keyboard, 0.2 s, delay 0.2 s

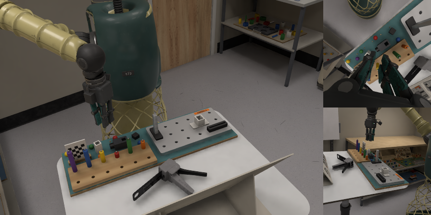R -233 622 808, 0 100 0, 85 0 -52, 18. Camera 785, -3 59 81, 100 6 0

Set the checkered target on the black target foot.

> a24 f2 s11 e8
